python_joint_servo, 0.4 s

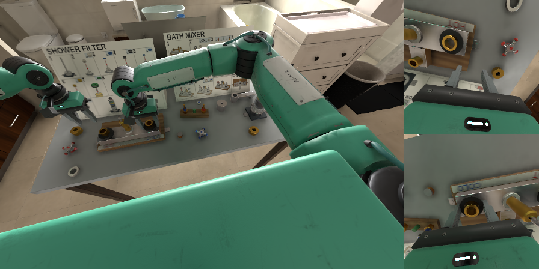R joints 92 3 -98 91 -88 82 -91, 506 120 63, 0 0 -100, 1 100 0, 53. L joints 114 59 -121 106 98 -76 43, 561 358 95, 1 -1 -100, -1 100 -1, 48. Torso joints 600. Base. Camera 123 -14 526, 52 -13 -85, -24 -97 0
right.servo_j([1.607, 0.044, -1.704, 1.590, -1.541, 1.438, -1.588])
right.gripper.move(0.053)
left.servo_j([1.988, 1.037, -2.120, 1.850, 1.717, -1.321, 0.746])
left.gripper.move(0.048)
torso.move(0.600)
base.move(0.000, 0.000, 0.000)

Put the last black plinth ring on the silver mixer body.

right.servo_j([1.607, 0.046, -1.704, 1.592, -1.540, 1.439, -1.588])
right.gripper.move(0.065)
